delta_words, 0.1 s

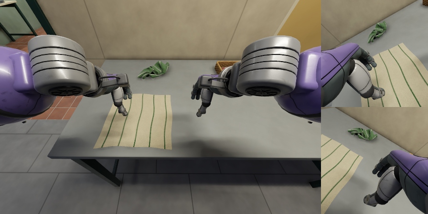R 120 294 271, -13 99 0, 0 0 100, 58, tips 15 11 125, 21 83 126, 4 83 125, -13 84 122. L -112 292 272, 13 99 1, 4 0 -100, 56, tips 15 -11 124, 21 -82 125, 4 -83 125, -13 -82 122. Base. Head 0 49. Camera 461, 0 75 66, 100 0 0

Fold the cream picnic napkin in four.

R left 1 away 1 tipaway 0 open 1t500500500i500500500m500500500r500500500 L left 1 away 1 close 1t500500500i500500500m500500500r500500500 B500521500 E500500
